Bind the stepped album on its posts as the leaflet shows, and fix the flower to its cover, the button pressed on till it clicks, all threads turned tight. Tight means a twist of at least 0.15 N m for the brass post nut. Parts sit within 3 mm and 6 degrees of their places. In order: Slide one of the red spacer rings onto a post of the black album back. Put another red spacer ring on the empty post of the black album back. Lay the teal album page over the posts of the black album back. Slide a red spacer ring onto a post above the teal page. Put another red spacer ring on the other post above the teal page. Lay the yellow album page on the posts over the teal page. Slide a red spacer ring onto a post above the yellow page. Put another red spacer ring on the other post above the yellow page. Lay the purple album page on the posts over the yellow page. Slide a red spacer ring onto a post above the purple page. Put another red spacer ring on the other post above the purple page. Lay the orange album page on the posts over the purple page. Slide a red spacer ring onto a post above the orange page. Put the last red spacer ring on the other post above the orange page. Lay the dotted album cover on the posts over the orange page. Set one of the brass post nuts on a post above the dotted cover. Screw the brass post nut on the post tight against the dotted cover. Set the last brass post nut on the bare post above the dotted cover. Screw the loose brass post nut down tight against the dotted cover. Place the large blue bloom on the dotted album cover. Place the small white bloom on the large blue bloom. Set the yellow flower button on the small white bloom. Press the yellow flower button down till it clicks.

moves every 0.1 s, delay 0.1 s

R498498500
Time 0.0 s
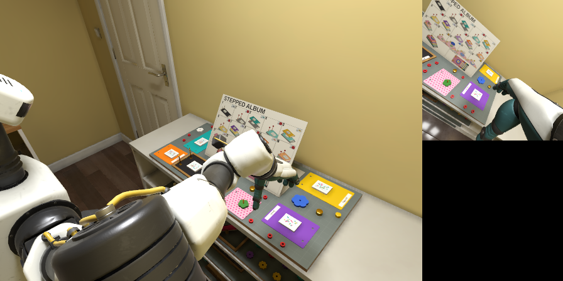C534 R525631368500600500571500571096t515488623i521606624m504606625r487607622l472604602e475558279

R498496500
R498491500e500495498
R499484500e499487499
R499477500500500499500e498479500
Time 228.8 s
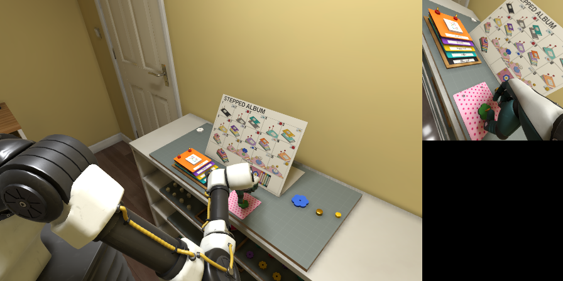C534 R512683414499600501528500596011t518529606i517565608m507543574r490540566l478539559e485630313

hold
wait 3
R499499500
R499500500
hold
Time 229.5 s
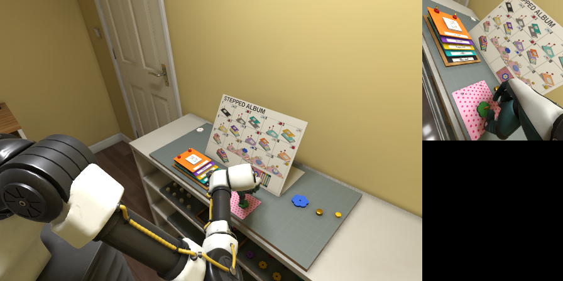C534 R512683413499600500528500596011t518529606i517565608m507543574r490540566l478539559e485629312

hold
hold
R499501501t499490501i499511500
R499505501500500499500t498487501i498513500
R499510502t498489501
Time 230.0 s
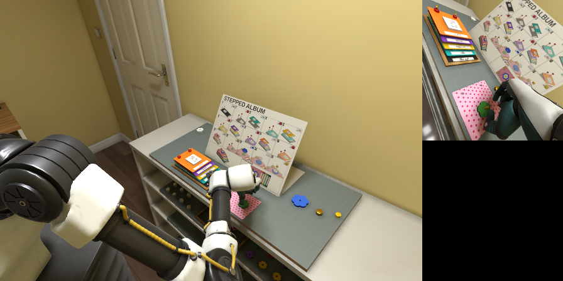C534 R512683413499600500528500596014t517526606i517567608m507544574r490540566l478539559e485630313

R499513502t499495500
R499514501
R499512500
R499510500
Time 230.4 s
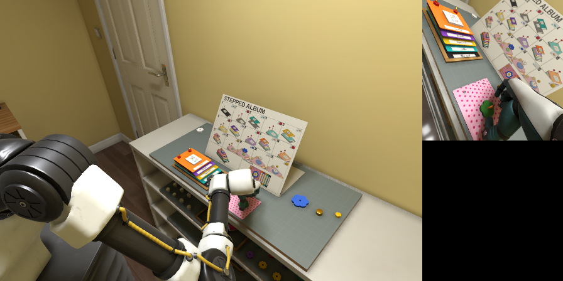C534 R512690414500600500528500596030t516516607i516578608m506544574r490540566l478539559e481633315

R499508500
R499506500
R499504500
R499503500
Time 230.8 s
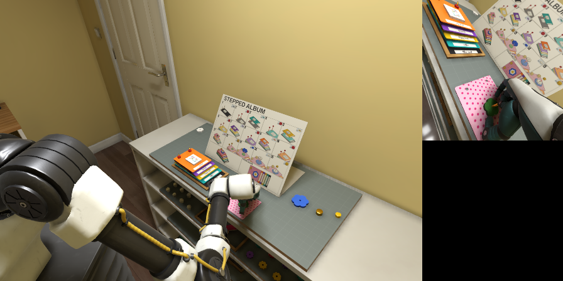C534 R513693414500600500528500596030t516516607i516578608m506544574r490540566l478539559e479634316

R499502500
hold
hold
Rt501504500i501496500
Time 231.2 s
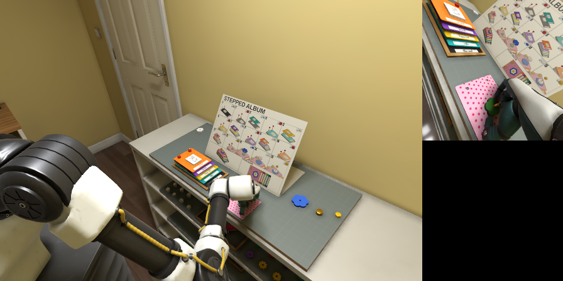C534 R513694414500600500528499596030t516516607i516578608m506544574r490540566l478539559e479634316

hold
Rt501505500i501495500
Rt500505500i500495500
Ri500495500
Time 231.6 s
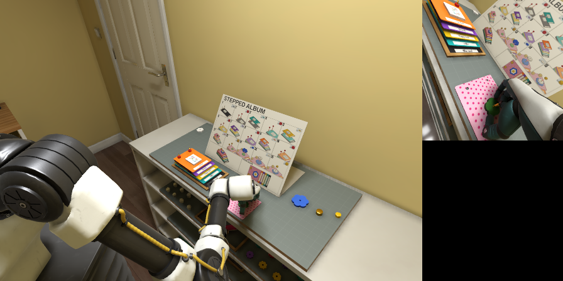C534 R513694414500600501528499596024t516519607i517573608m506544574r490540566l478539559e479634316

Rt500498500i500495500
Ri501495500
Rt500500499i500499500
Rt500504499i500499499m500500499r500501499l501501499
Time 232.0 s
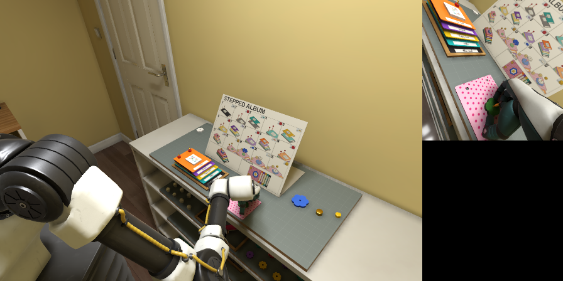C534 R513694414500600501528499596022t516518606i517568607m506544574r490540566l478539559e479634316

Rt500507499i500497499m500500497r500500497l501501497
Ri501496499
Rt501506499i501494499m500500497r500500497l501500498
Ri501493498m500500497r500500497l500500498
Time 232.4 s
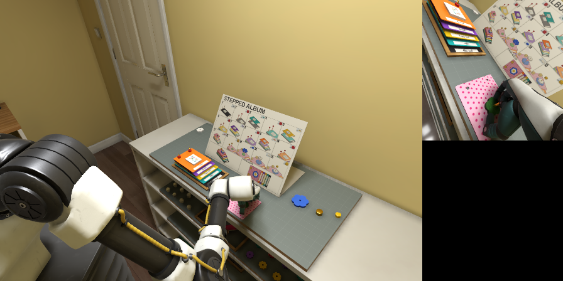C534 R512694414500600501528499596019t516522606i517569607m507544571r490540563l479540556e479634316

Rm500500497l500500498
Rm500500497r500500497l500500498
Rm500500497l500501498
R499496501m500500497r500501497l500501498
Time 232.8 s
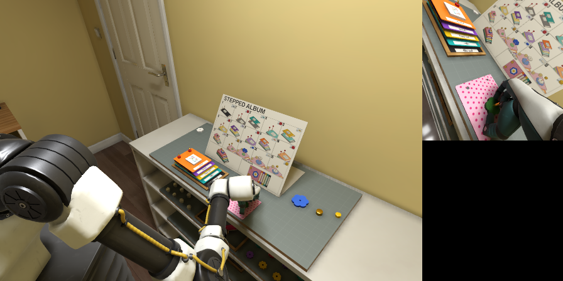C534 R513694414500600500528500596019t516522607i517569607m507544567r490540560l479540554e479634316

R499488501
R495478505m500500497l500501498
R489470512m500501498r500501499
R478468524
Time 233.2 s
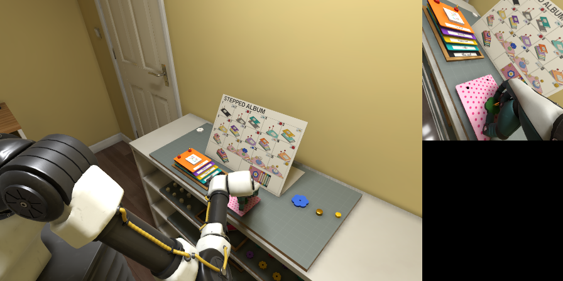C534 R511687416500600500528500596019t517522607i517569608m507544563r490541557l478541551e480633316

R467472537
R459478546r499501499
R456484550
R455487551
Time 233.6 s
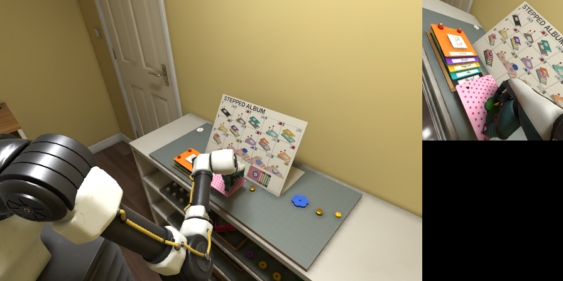C534 R499679431500600500528500596019t517522607i517569608m507545563r490542556l478541551e471638329

R455490551
R455492549
R458494546500501499500
R462496541
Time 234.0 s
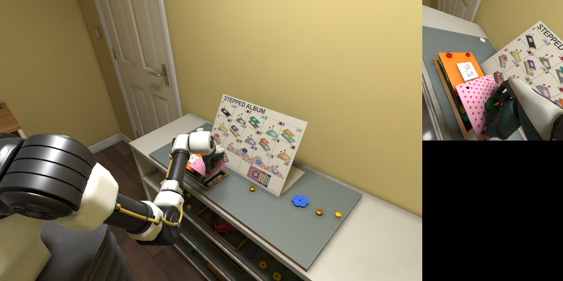C534 R481675453500600500528500596019t517522607i517569608m507545563r490542556l478542551e452638352

R467497535
R475498526
R483499518
R490500510
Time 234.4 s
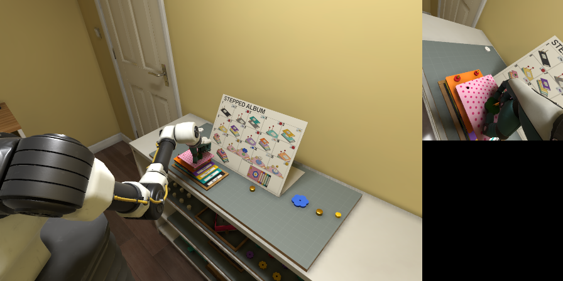C534 R470675468501600499529500596019t517522607i517569608m507545563r490542556l478542551e441631367

R495499503
hold
hold
Rt499505498r500501499
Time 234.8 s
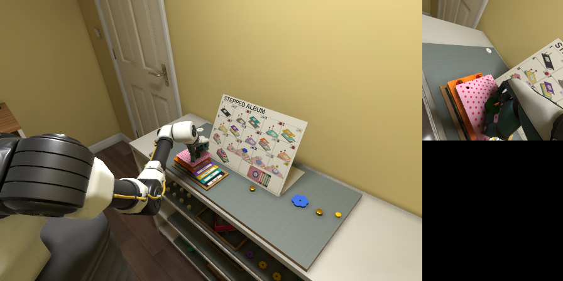C534 R468676469501600500529500596019t517522607i517569608m507545563r490542556l478542551e439629369

hold
hold
hold
hold
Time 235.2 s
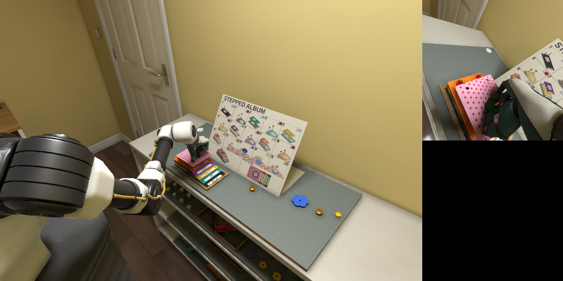C534 R468676469501600500529500596019t516522607i517569608m507545563r490543556l478542551e439629369

hold
R496498501
R493499504
R490499508
R490500509
R491500507500500501500
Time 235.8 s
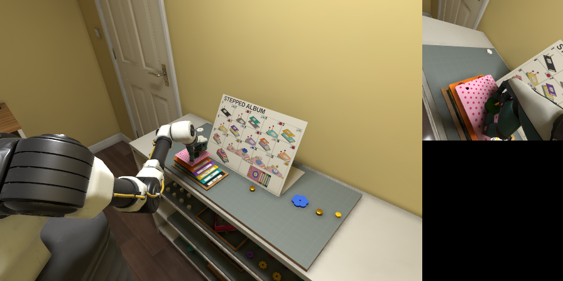C534 R466676471501600500529500596019t516522607i517569608m507545563r490543556l478542551e438628371

R493500505
R496499502
hold
hold
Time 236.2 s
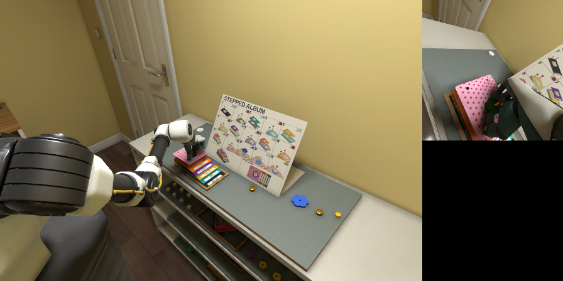C534 R464677474500600500529500596019t516522607i517569608m507545563r490543556l478542551e437626373

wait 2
R499499499
R499501499
R499503499
R499503499
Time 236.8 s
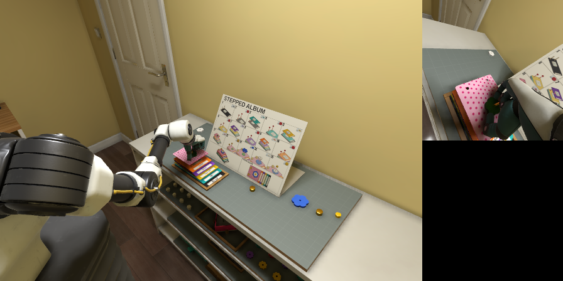C534 R464677474500600500529500596019t516522607i517569608m507545563r490543556l478542551e437626373

R499503500
R499503500
R499503499
R499503499
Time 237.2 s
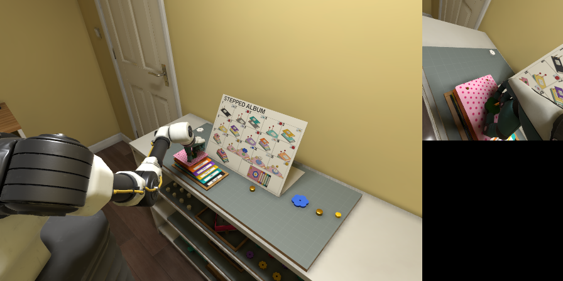C534 R463679474500600500529500596019t516522607i517569608m507545563r490543556l478542551e437626374

R499503499
R499502499
R499501499
R499500499
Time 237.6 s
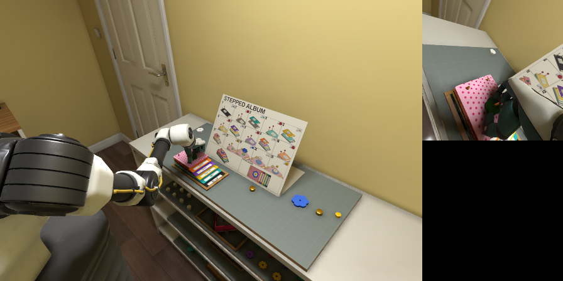C534 R463681474500600500529500596019t516522607i517569608m507545563r490543556l478542551e437626374

R499499499
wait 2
Rt500503499i501496499
R499498499t500500499i500499500
Rt500498500i500502500
Rt499495500i499504500
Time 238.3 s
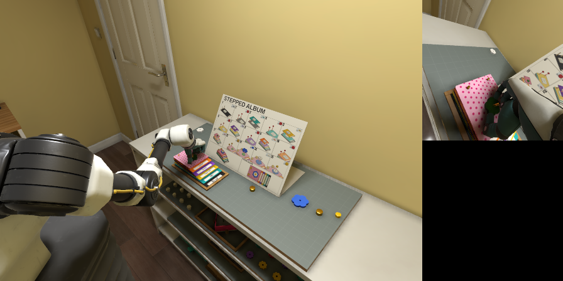C534 R463682474500600500529500596020t516522607i517570608m507545563r490543556l478542551e437626374

Rt498494501i499507500m500499503r500499502l500499501
Rt500496500i499508500m500500506r500497503l501497503
Ri499507500m500499507r500498506l501498505
R499494499t500500499m500500506r500499504
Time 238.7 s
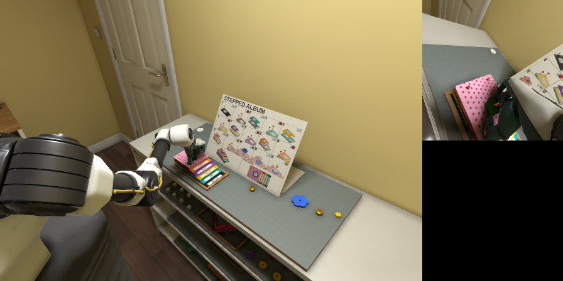C534 R463681474500600500529500596029t515516607i516577607m507544567r490541558l478539553e437626374

R499487499t500500501i500501500m500500506r500500507l500500506
R503482497t500503500i501495499m500500503r500500504l500500503
R509482492t501505500i501492499m500500498r500501500l500501500
R514484489t501500500i500499500m500500501r500500501l500500501
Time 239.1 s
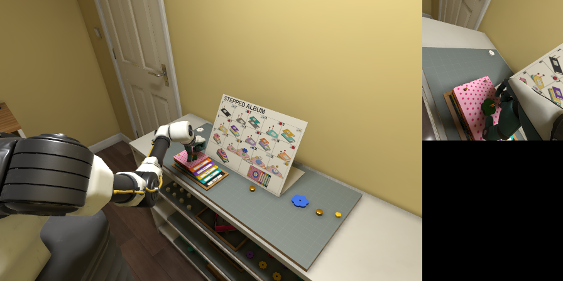C534 R465676473500600500529500596026t516519607i516575607m507544573r490541564l478539558e438627372

R514488490t500498500
R510492493r500500502
R504496496t500499499r500500501
Rl501500500
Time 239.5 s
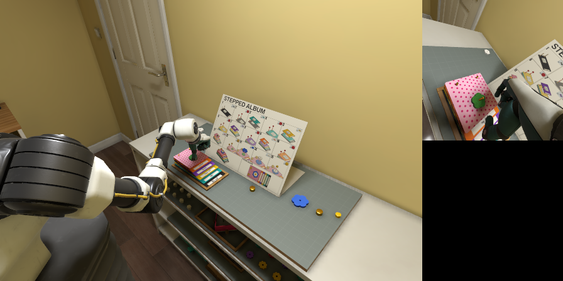C534 R469673470500600500529500596028t516517607i516577607m507544575r490540566l478539559e441629370

hold
hold
Rt500499501i500501502
Rt501495508i500507510m499501511
Rt501487515i503518516m498510531
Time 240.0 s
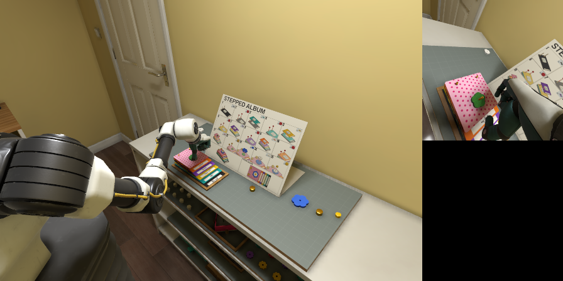C534 R470673470500600500529500596029t516517607i516578608m507544575r490540566l479539559e441629370

Rt500478515i506525513m499539546
Rt496477508i505521505m501559537
Rt501485502i505506502m502551518
Rt499494499m501527502
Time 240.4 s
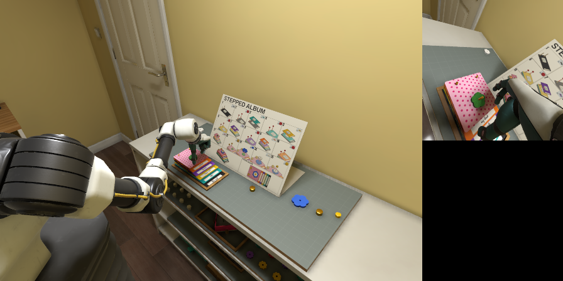C534 R470673470500600500529500596091t515492624i521606624m505590626r490540566l479539559e441629370

Rt500498499i502499500m500509499
hold
hold
R499490499t499517502i500490500m500488500
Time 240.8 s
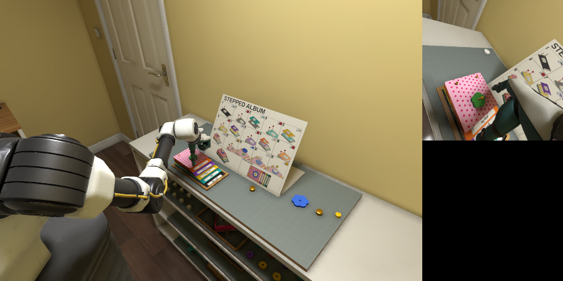C534 R470673470500600500529500596096t515488623i523602626m506606625r490540566l479539559e441629370

R500482499t500518502
R504471497t500515501i500492499m500488500
R510466493t500511500i500492499m500488500
R523465485500501500500t500512500i500489500m500488500
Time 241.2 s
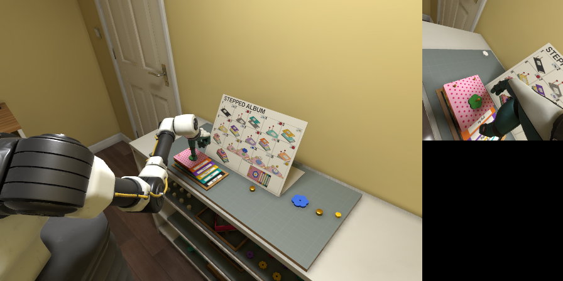C534 R470667470500600500529500596073t515505625i523592626m506594625r490540566l479539559e441628370

R536471476500503500500t500513500i500488500m500488500
R546479470500504500500t500511500i500488500m500488500
R551484467500506500500t500507500i500489500m500488500
R553489466500507500500t500504499i500497500m500497499r500500499
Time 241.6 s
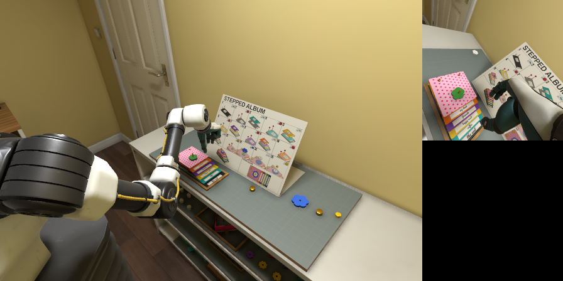C534 R487655459500600500533500594041t515520625i523576625m506577625r490540566l479539559e457631362

R554492466500508500500t500502500i500496500m500496500r500500501
R553495466500508500500t500506498i500496499m500496499r500500499
R553496466499509500500t501516496i499490498m500490498r500500497l500500498
R554497465499509500500t500503500i500498500m500499500r500500499l500501500
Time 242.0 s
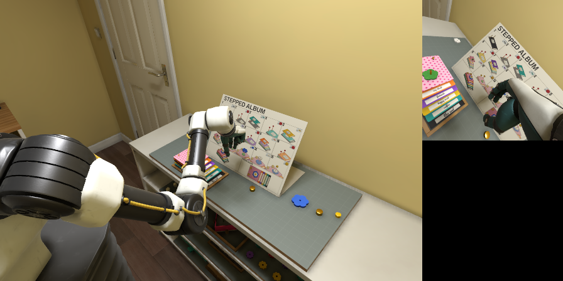C534 R506653446500600501543499590032t515524624i523571625m506572625r490540566l479539559e471630352

R554497466500510500500t500494502i501503501r500500501l500500501
R554499466500510499500t499490502
R554500465500510499500
R554501465500509500500
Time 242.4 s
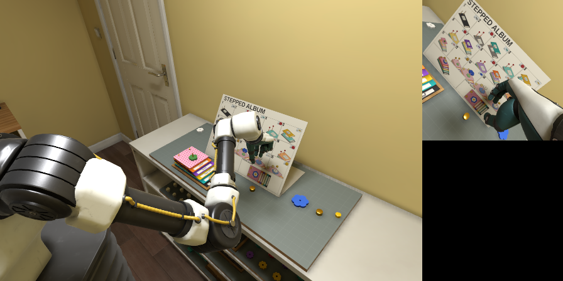C534 R529653431500600500555500584030t515525624i524570625m506570625r490540566l479539560e489624336

R554502466500509500500
R554504466500508500500
R554507466500508499500
R552511467500507499500
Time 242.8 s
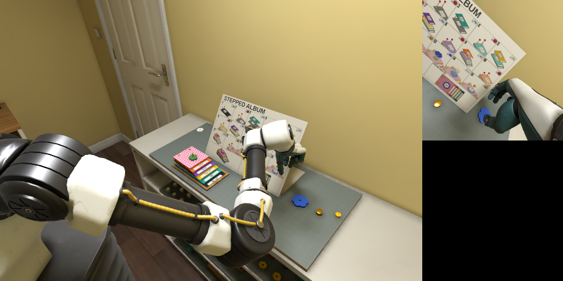C534 R554655414500600500566500575033t515523624i524571625m506570625r490540566l479539560e504608321

R548517469500507499500
R540526474500505500500
R530534481500503500500
R516537489
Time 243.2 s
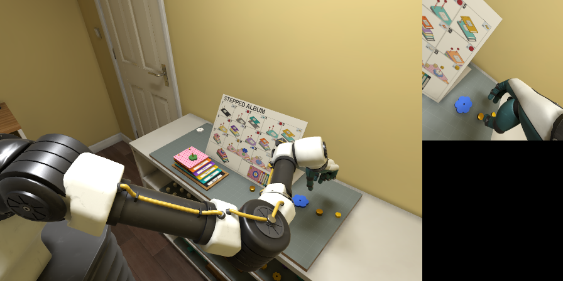C534 R571662402500600500572500570033t515523624i524571625m506570625r490540566l479539560e506606320

R506534495
R499526499
R497517500
R498508500
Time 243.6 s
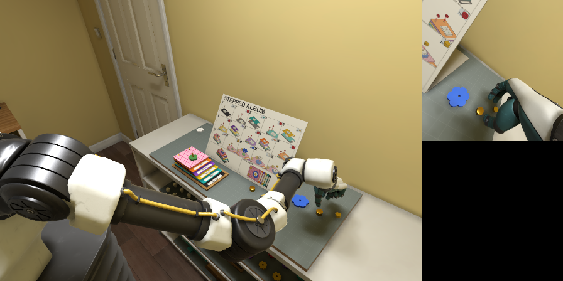C534 R576676399500600500572500569033t515523624i524571625m506570625r490540566l479539560e501612327

hold
hold
hold
hold
hold
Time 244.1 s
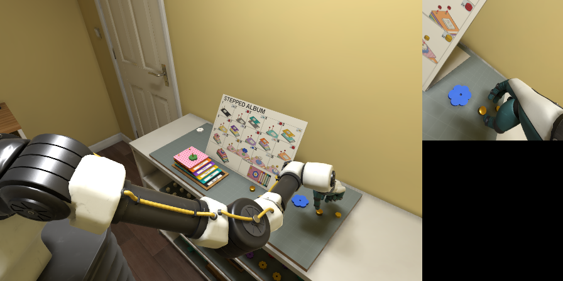C534 R576679399500600500572500569033t515523624i524571625m506570625r490540566l479539560e500614329

R497497499
hold
hold
hold
R500503499
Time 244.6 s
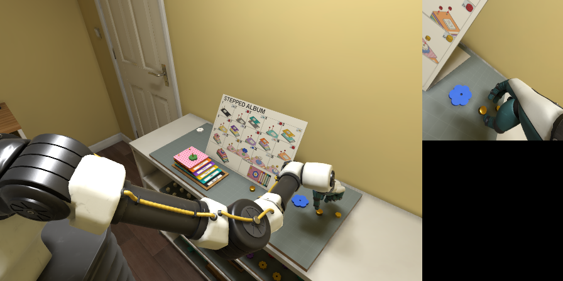C534 R576679399500600500572500569033t515523624i524571625m506570625r490540566l479539560e500614328

R500510499
R499517500500501500500
R499519500
R499516500
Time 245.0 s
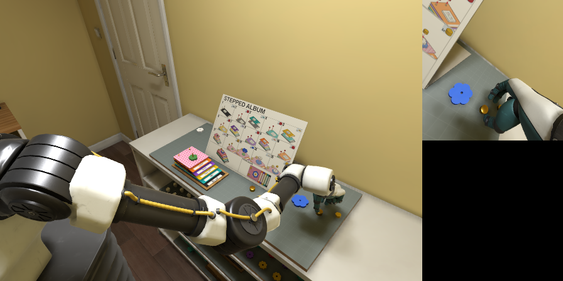C534 R577683399500600500573500569033t515523624i524571625m506570625r490540566l479539560e498615332

R498511499500500499500
R498507499
R498504498
R498500499
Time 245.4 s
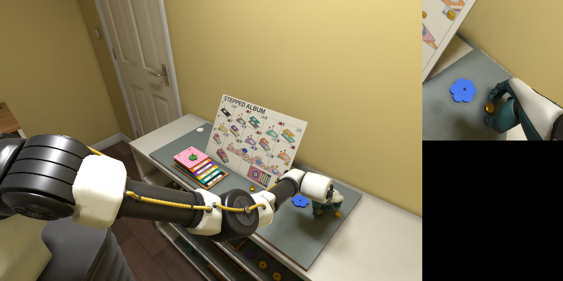C534 R577690399500600500573500569033t515523624i524571625m506570625r490540566l479539560e496615339

hold
hold
Rt500505500i500495500m500496500
hold
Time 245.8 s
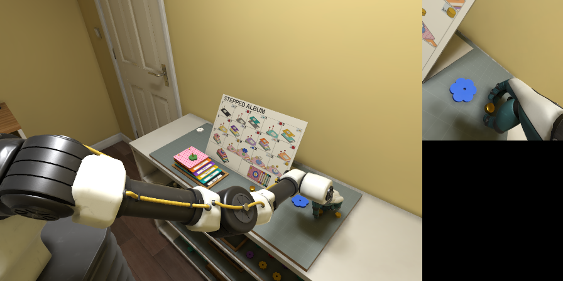C534 R577690399501600500573500569033t515523624i524571625m506570625r490540566l479539560e496615340

Ri500494500m500496500
Rt500505500i500493499m500496500
Ri500494500m500496500
R497499499t500505500i500495500m500496500
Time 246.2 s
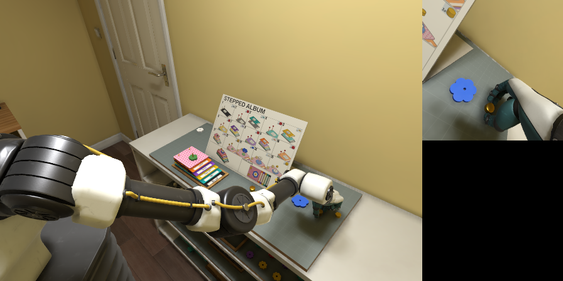C534 R577690399500600500573500569025t515525624i524565625m506566625r490540566l479539560e496615340

Rt500506500i500495500m500496500
Rt500507500i499494500m500496501
Rt500508499i499494500m500496500
Rt500504499i500499500m500495500
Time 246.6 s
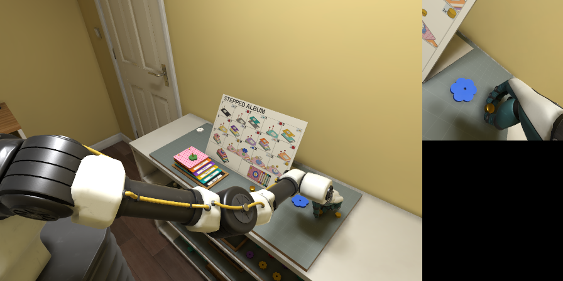C534 R577690399500600500573500569017t515527626i524558626m506560626r490540566l479539560e496615340

Rt501506498i500497499m500499499
Rt501513497i499495498m500497498r500500499l500500499
Rt502520495i498492497m500495497r500500497l501500497
Rt502524493i498491497m500493497
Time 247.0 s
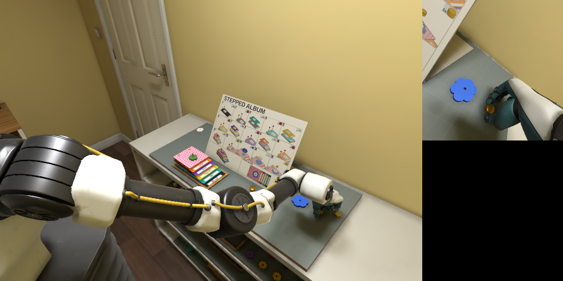C534 R577690399500600500573500569015t515527625i524556626m506558625r490540565l479539559e496615340

Rm500493497r500500497l501501497
Ri498491497r500500497l501500497
Rl500500498
Rm499492497r500500497l500500498
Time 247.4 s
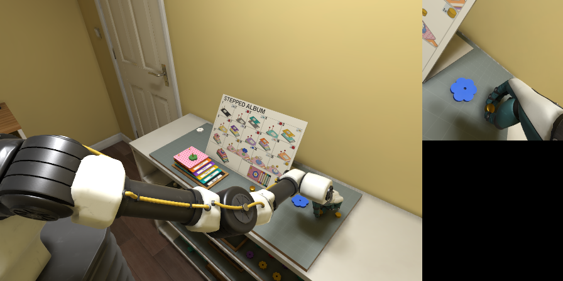C534 R577690399500600500573500569013t515529625i524556626m506558625r490540562l479539556e496615340

hold
Rr500501497l500501498
R498498500500500500500
hold
